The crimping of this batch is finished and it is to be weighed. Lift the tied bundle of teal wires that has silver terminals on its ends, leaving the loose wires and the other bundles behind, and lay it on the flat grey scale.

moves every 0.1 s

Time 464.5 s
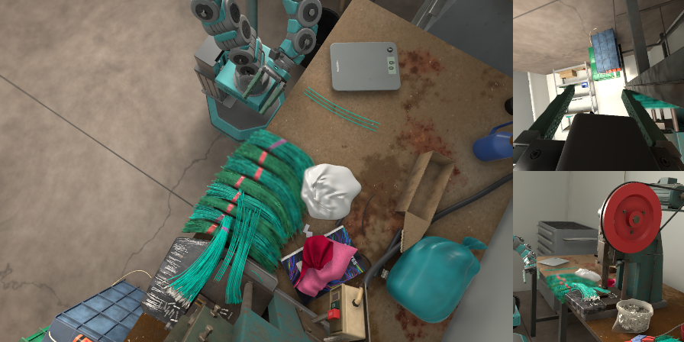C581 R493696336439542432564476427080e493632407

R500500499
R499495498e499499505
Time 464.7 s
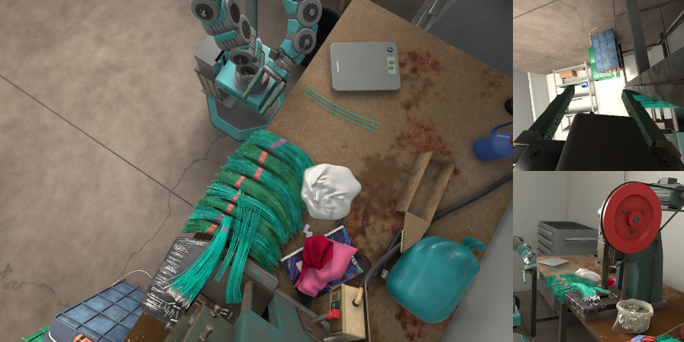C581 R493696336439542432564476427080e493632407

R499486495500500499500e499499513
R498476491498502496500e495496514
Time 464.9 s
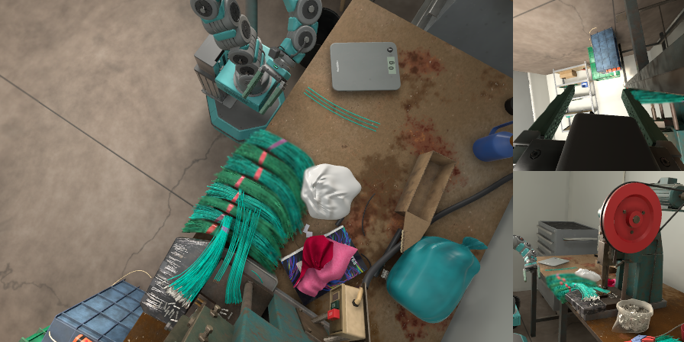C581 R492692335439542433563474427080e492631410

R497468487495503492500e493494513
R497466484493504489500e495493512
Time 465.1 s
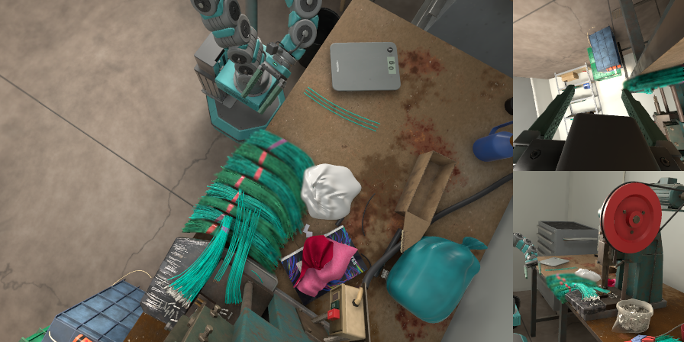C581 R492684332441544433559467426080e491630413

R498468484492506487500e496492508
R498473485492506486500
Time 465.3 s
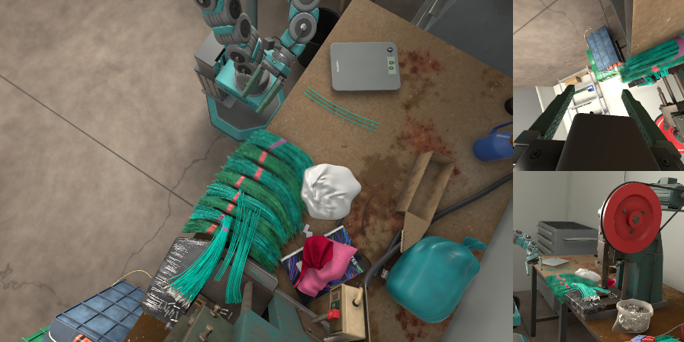C581 R491678329442547433551457426080e490628414

R498478486491506486500
R498480486491507486500
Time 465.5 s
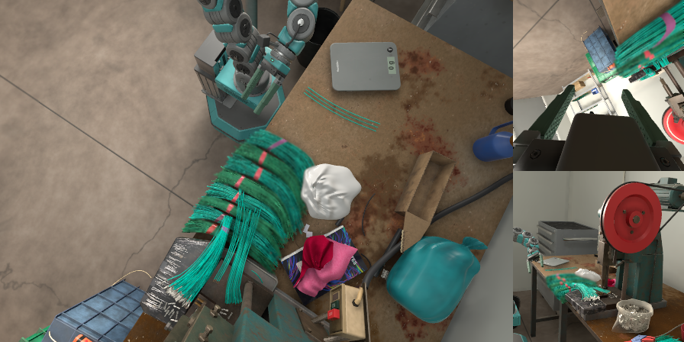C581 R491673326444548433542446427080e489626415

R498482486492507486500
R498483486491507486500
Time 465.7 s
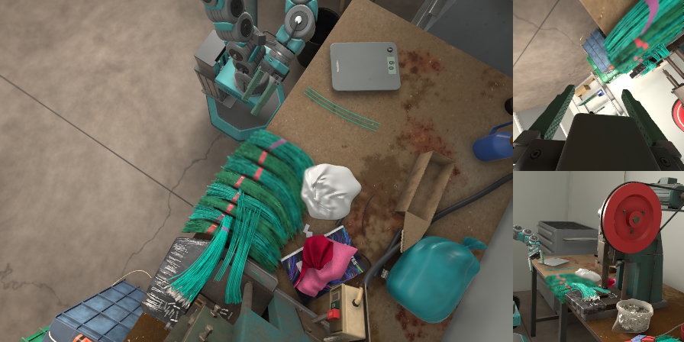C581 R490669323445551433531438428080e489624414

R498483485491508486500
R497484484492508486500
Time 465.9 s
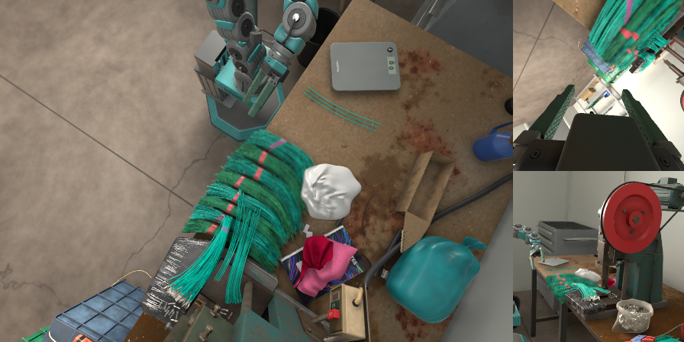C581 R490665320447552434519431430080e489623413

R497485483492507486500
R497485483492508486500
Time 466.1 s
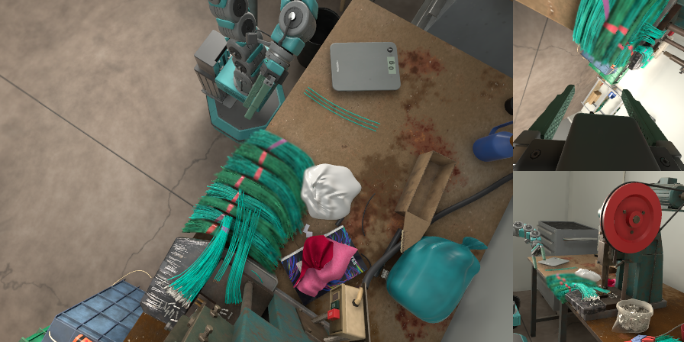C581 R489661316449554433507425434080e489621411

R497487482492508486500
R497488481492508487500
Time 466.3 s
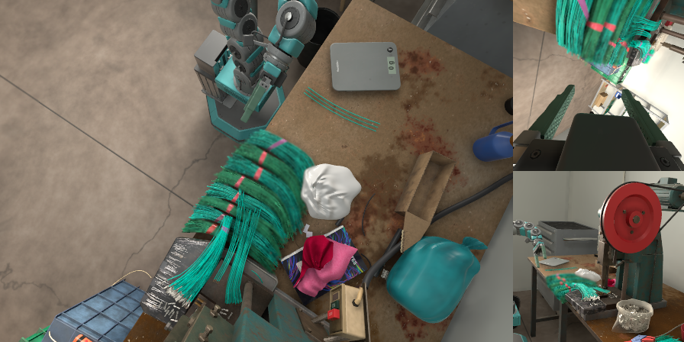C581 R488659312450556434494421438080e489620409

R496489480492509487500
R497490479492509486500
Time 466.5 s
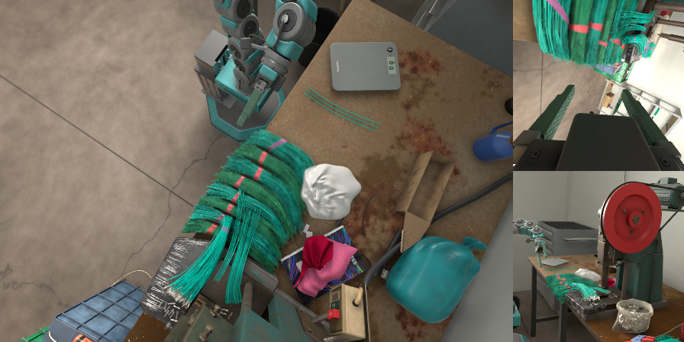C581 R488656307451557434481419444080e490619406

R496491479492508486500
R496493479492509487500
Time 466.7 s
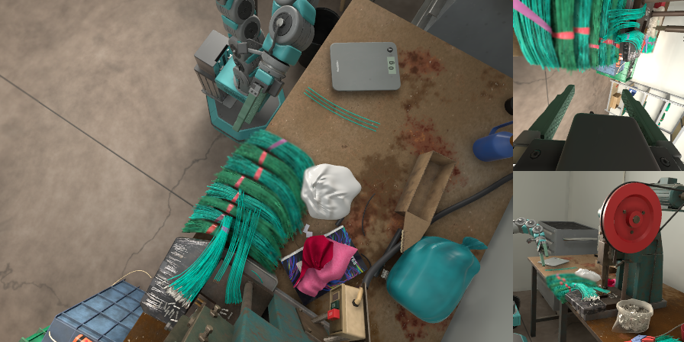C581 R487654303453559434468419450080e490618403

R496495478492509487500e507497487
R496497477493509487500
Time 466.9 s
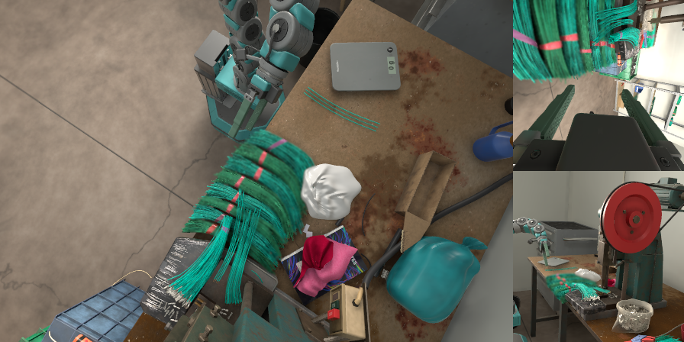C581 R486653298454560434457420458080e491617399

R496498477493509487500
R496498477492509487500
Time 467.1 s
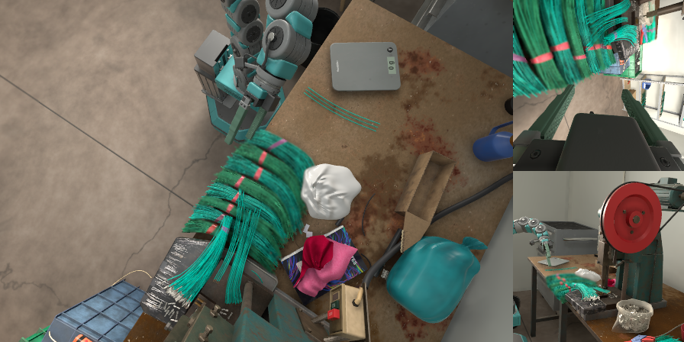C581 R485653293456561434446424465080e492616395

R496498477492510487500
R496500477493510487500
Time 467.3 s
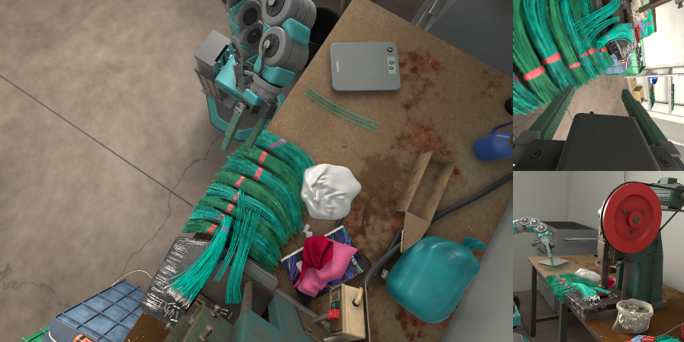C581 R484653288457562434436428474080e492616391

R496501477493509487500
R495499478492510487500
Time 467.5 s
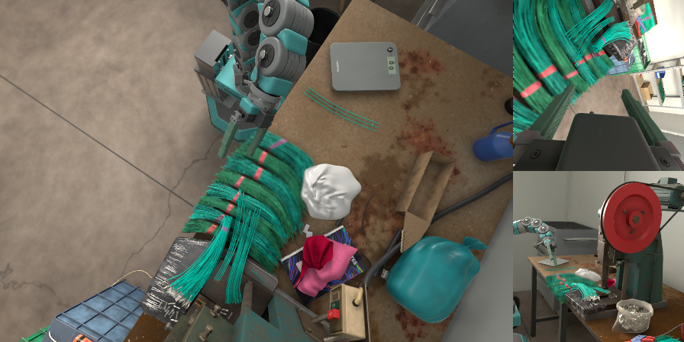C581 R483653283459563434427434483080e493616387

R495499478492510487500
R496500477493510487500
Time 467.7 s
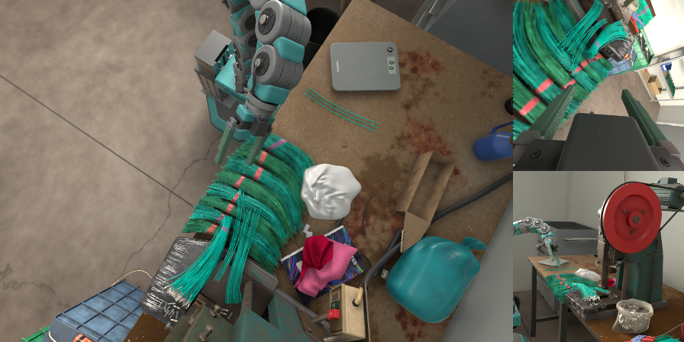C581 R482653278460563434419441493080e493616383

R496500477493510487500
R496500477493510487500
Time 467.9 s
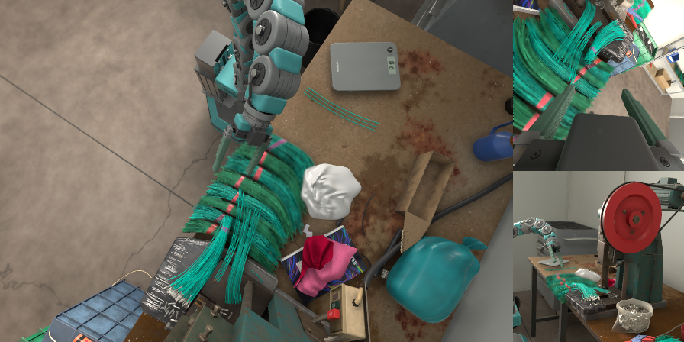C581 R481653272461564434413450503080e493616378

R495499477493510487500
R496501477493510487500
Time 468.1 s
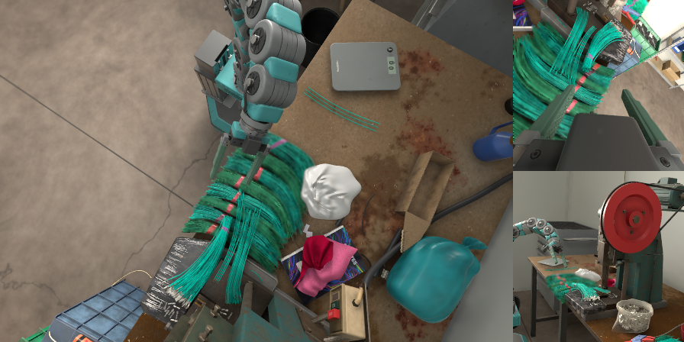C581 R480653267462565434409460512080e493616373

R496502478493510488500
R495500478492510488500
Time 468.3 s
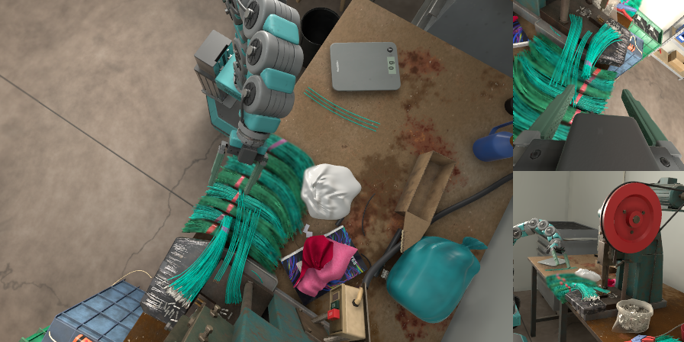C581 R479653262463565434407469522080e493617369

R495500476493511487500
R495501473493511487500
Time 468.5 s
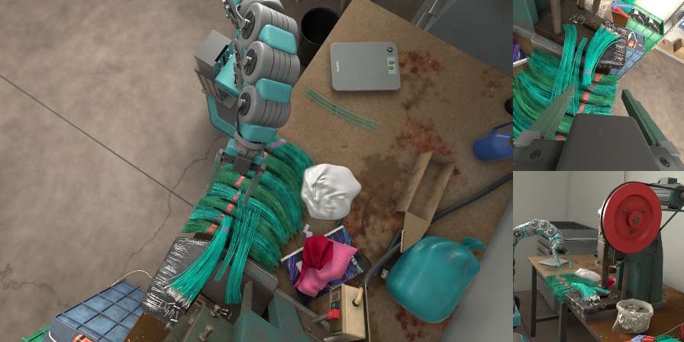C581 R478653256464566434407480531080e494617364

R495502469493510487500
R493501466493509489500
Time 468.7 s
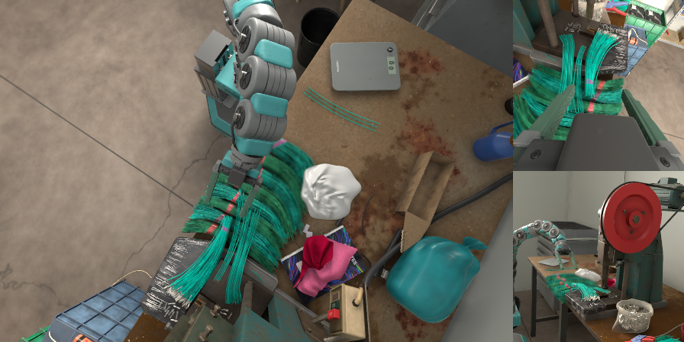C581 R477654249465566433408492539080e493619357

R492503463495507492500
R493502468496505494500
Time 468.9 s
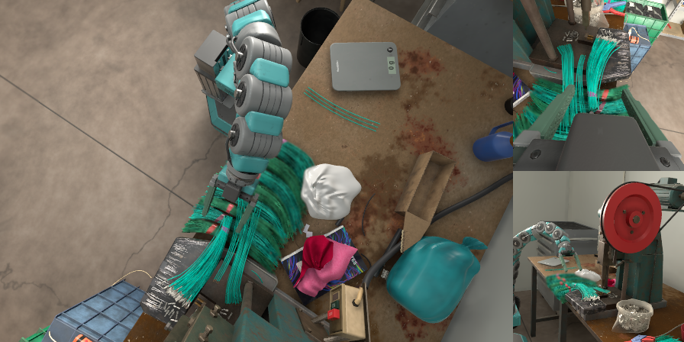C581 R475654241466566433410498544080e494621349

R495502476
R497499487
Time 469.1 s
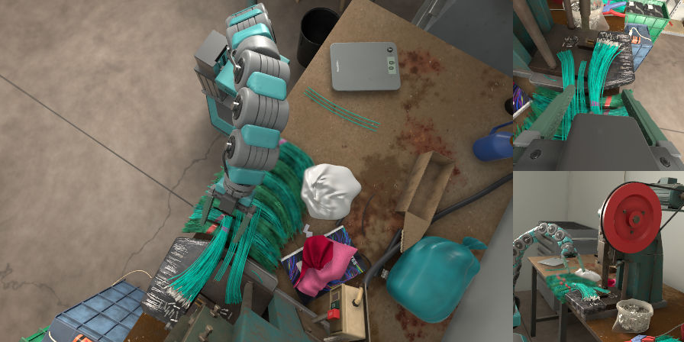C581 R474655236466566433411500545080e494623343

hold
hold
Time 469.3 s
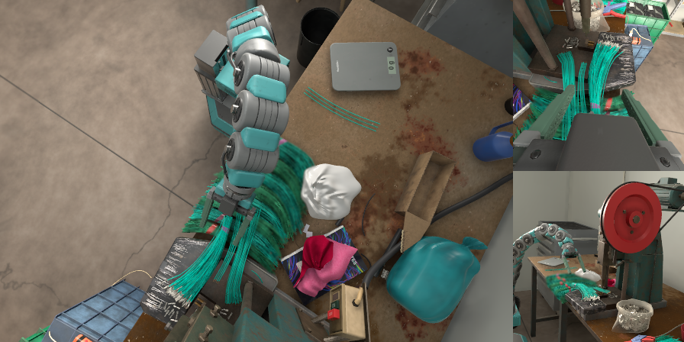C581 R474655235466565432411500545080e494624342

hold
hold
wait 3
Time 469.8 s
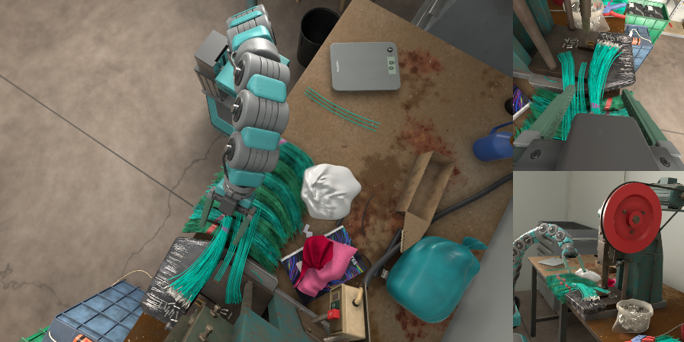C581 R474655235466565432411500545080e494624342

R501498501
hold
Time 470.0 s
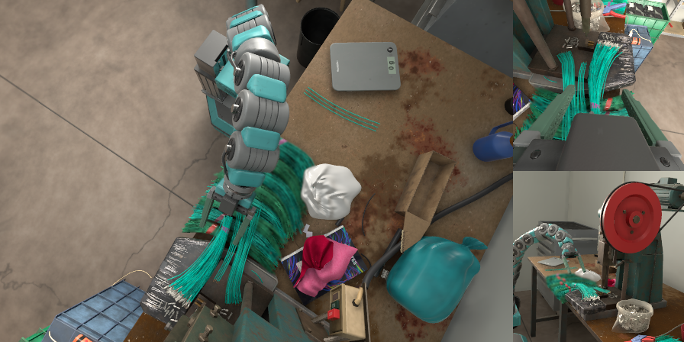C581 R474655235466565432411500545080e494624342

R500499501
hold
R499500500500500500485
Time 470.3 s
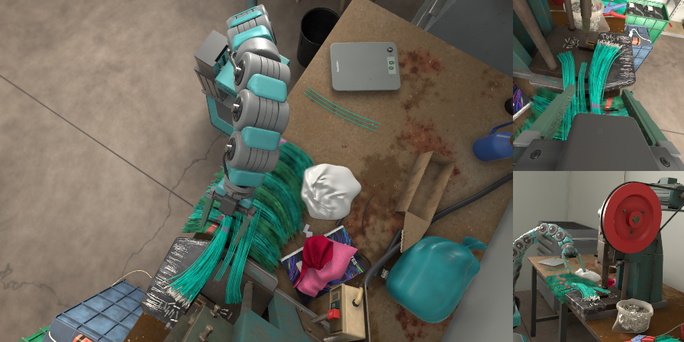C581 R474655235466565432411500545080e494624342

R497502494499501500500
R494505486499502500500
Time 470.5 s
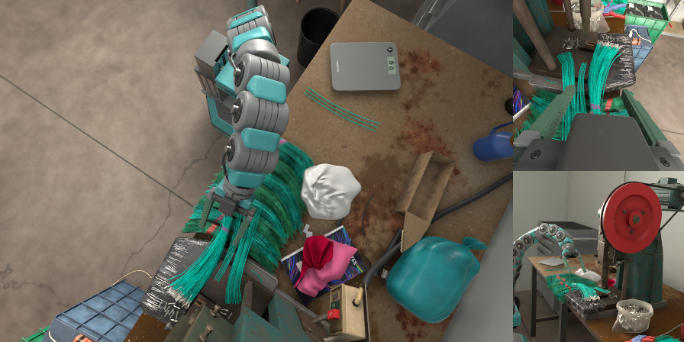C581 R474655234465565432411500545079e494624341

R490509478499504501500
R486511471498507501500
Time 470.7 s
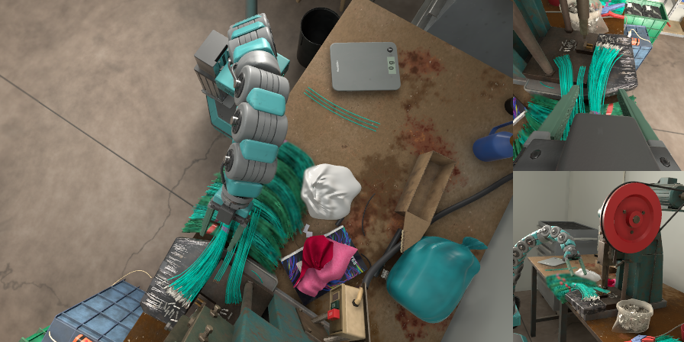C581 R471658229463565433412499548065e495627335

R484515467497509501500
R483520468498509501500
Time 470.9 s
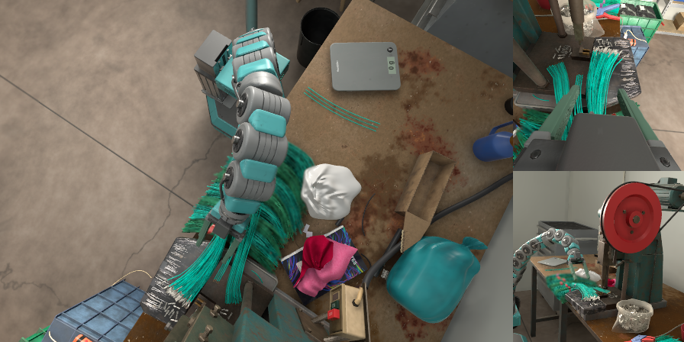C581 R468661222459564435416500554065e497632327

R485519475498506501500
R489517482
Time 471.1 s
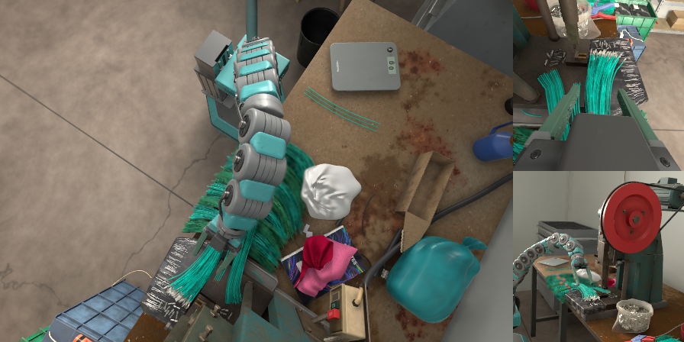C581 R465666215455563437419500558065e498637319

R492513489
R495509494
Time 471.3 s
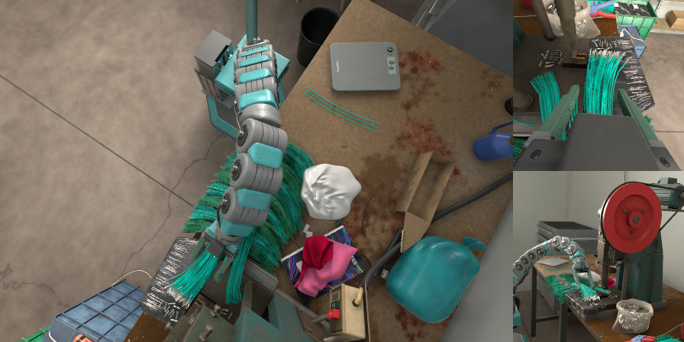C581 R463670212454563437419500558065e497639317

hold
R500499501500500500500
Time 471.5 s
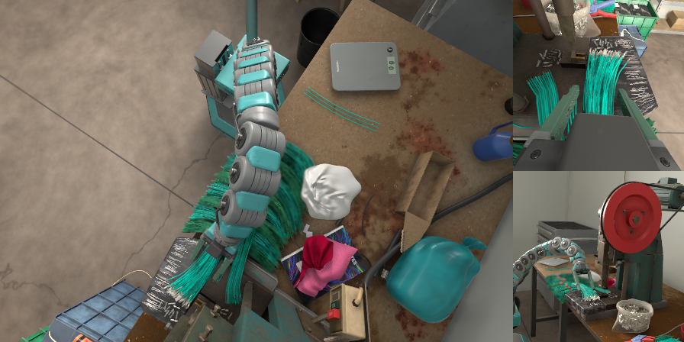C581 R462671212455562436419500558065e497640316

R500499501500500500460
R500499501500500500460
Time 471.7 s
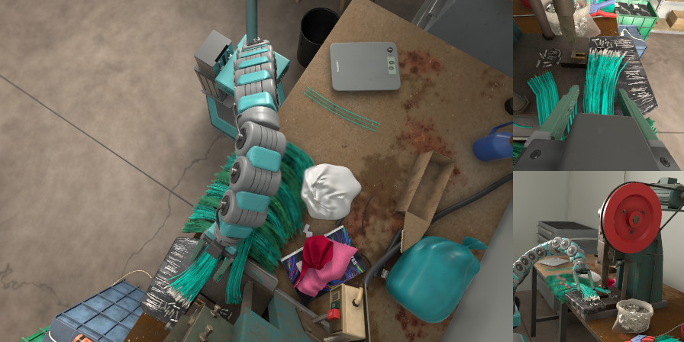C581 R462671212454562436419500558065e497640316

R499498501500500500460
hold
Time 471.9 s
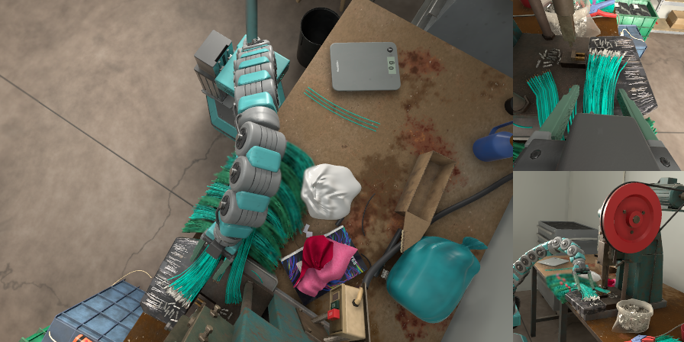C581 R462671212454562437419500558060e497640316

R500499501500500500460
R500498501500500500460
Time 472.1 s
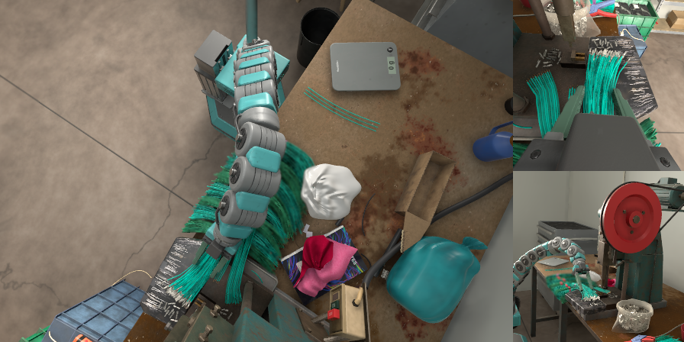C581 R462671212454563437419500558045e497640316

R500498501500500500460
R500498501499500500490
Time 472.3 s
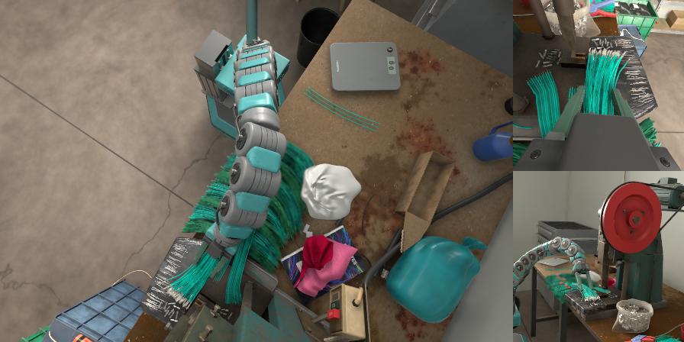C581 R462671212454563437419499558045e497640316

R500498501499500500490
R501495503500500500490
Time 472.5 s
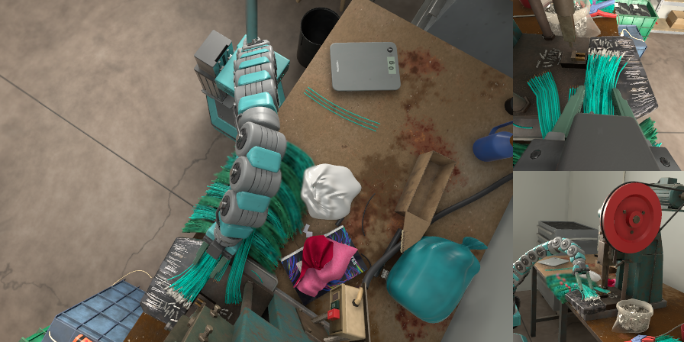C581 R462671212454562437419500558044e497640316

R503489506
R506481511
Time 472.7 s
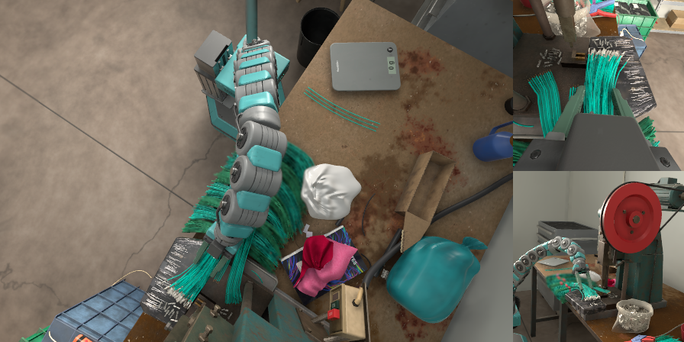C581 R463669212454563437419500558044e498639316

R510475516
R513475520
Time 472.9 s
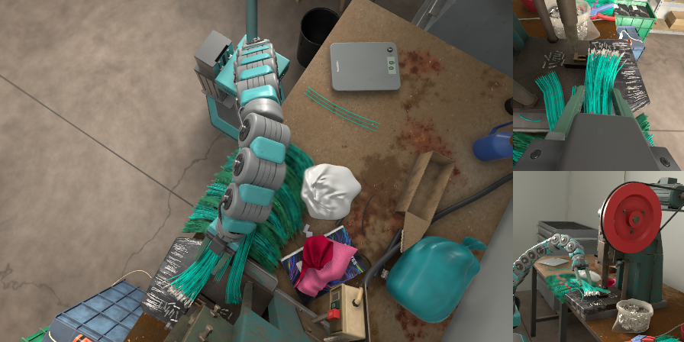C581 R465664216454562437419500558044e499637319

R514479522
R511484519
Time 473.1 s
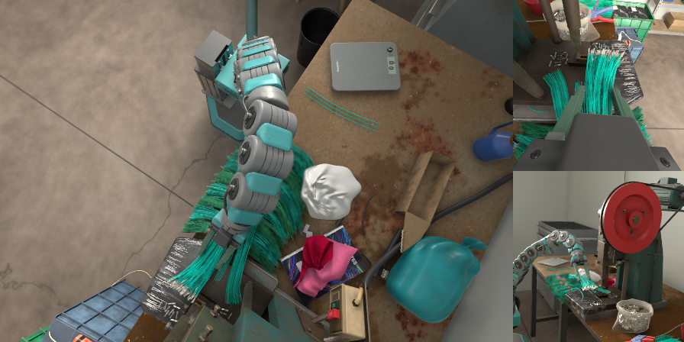C581 R468660220454562437419500558044e501633324

R508488514
R505493508
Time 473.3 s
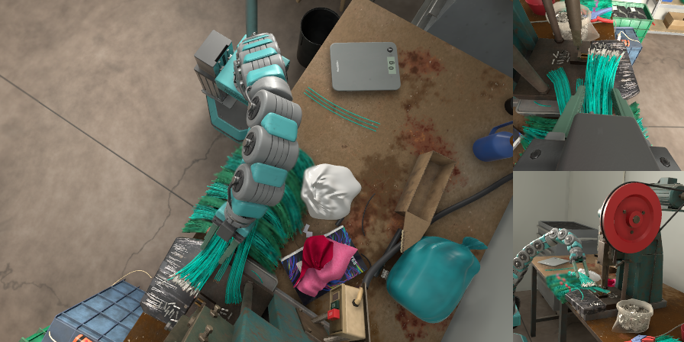C581 R470657223454562437419500558044e501631326

hold
hold
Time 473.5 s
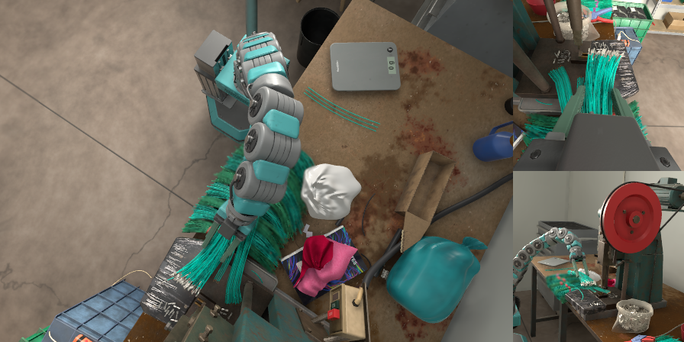C581 R471657224454563437419500558044e502631327

hold
hold
hold
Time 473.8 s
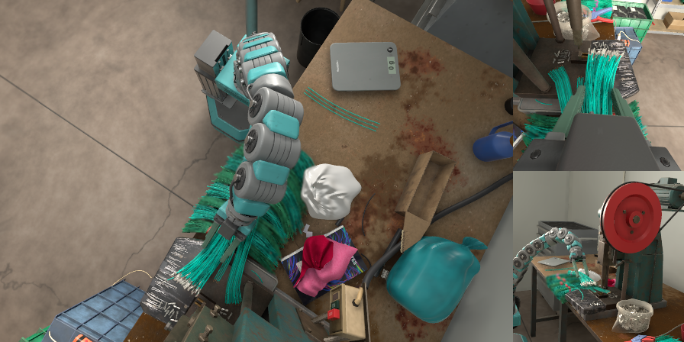C581 R471657224454563437419500558044e502631327

R505496509
R512493518
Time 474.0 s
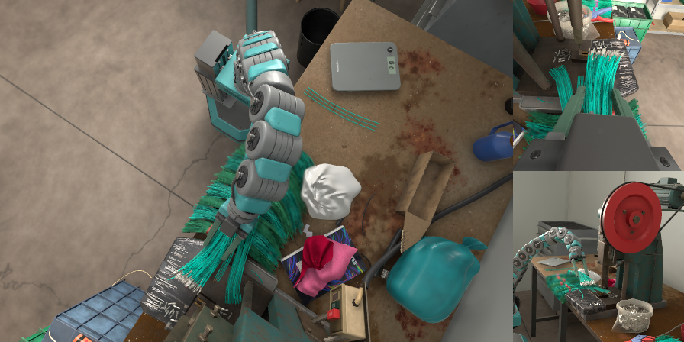C581 R472657226454562437419500558044e502630328

R519490529500497500500
R524489535500495500500
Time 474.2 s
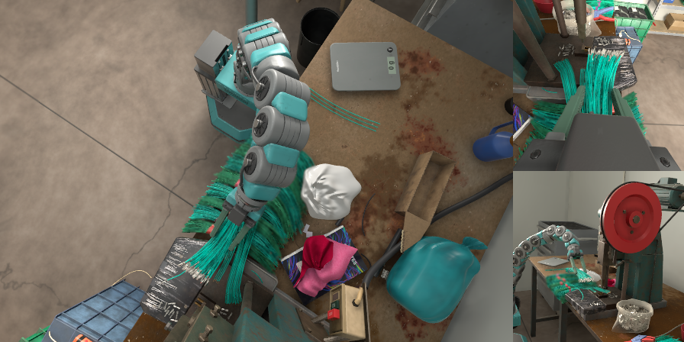C581 R477655233456562435417500556044e503627335

R529489541500491500500
R533492542501487499500
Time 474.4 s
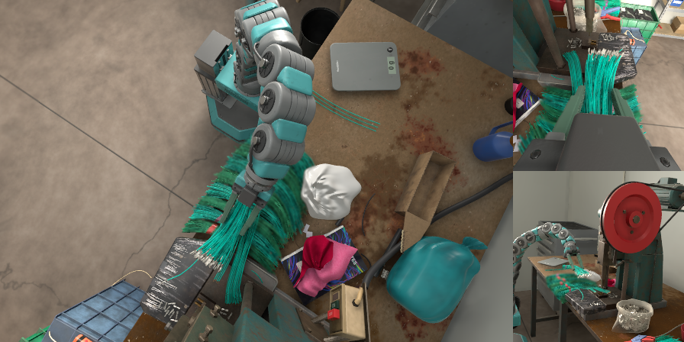C581 R484653242461562432413500549044e502622346

R533493542502484499500
R532493539502482499500
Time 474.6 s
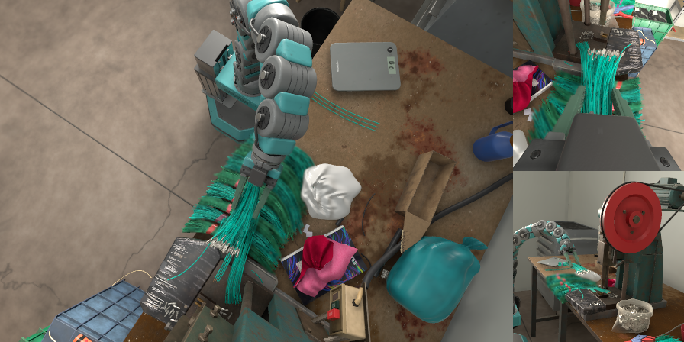C581 R491652251471563428407500537044e500619358

R532494538501481499500
R531496537501481500500
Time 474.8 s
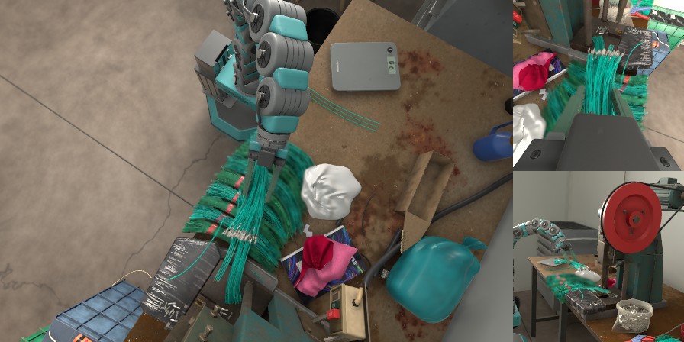C581 R498651260482563425403500524044e495617368

R530497536502481500500
R530496535501481500500e473499528
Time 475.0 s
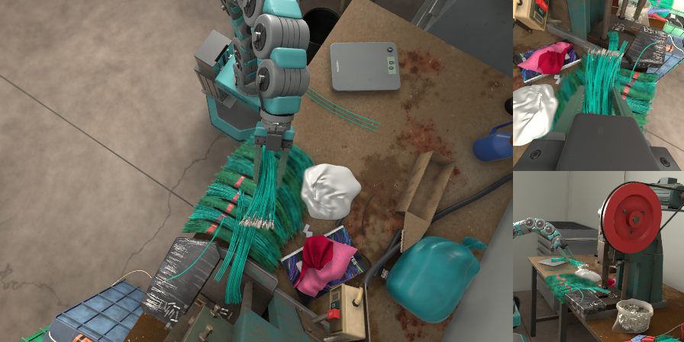C581 R505651268493564424400500509044e490616376

R531499535501481500500
R531498536501481500500
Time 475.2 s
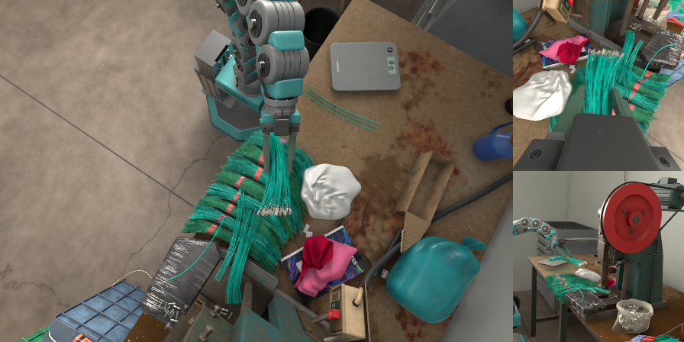C581 R512651276504564423400500495044e484616382

R532500537501481500500
R531500537501481500500
